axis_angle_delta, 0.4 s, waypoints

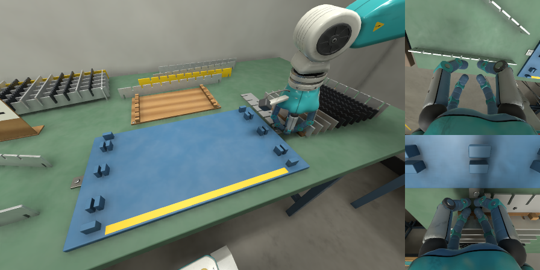R 337 -355 14, -2 -17 -99, 65 -75 11, 13, tips 0 -13 123, 13 0 123, 0 14 123, -13 0 123. L 380 371 167, 1 0 -100, 77 -64 1, 27, tips 0 21 123, 20 0 123, 0 -20 123, -20 0 123. Base. Head -22 44. Camera 152 -31 270, 67 -27 -69, -38 -92 0

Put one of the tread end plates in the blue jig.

right position: 3.0 -0.2 0.0; rotation: -0.43 -0.81 0.41 0.1; gripper: 1.4; thumb: 0.0 0.0 0.0; index: 0.1 0.0 0.0; middle: 0.0 0.1 0.0; ring: 0.0 0.0 0.0
left position: 0.0 0.0 0.0; gripper: 2.7; thumb: 0.0 0.1 0.0; index: 0.0 0.0 0.1; middle: 0.0 0.0 0.1; ring: 0.0 0.0 0.1
base: 0.0 0.0 0.0
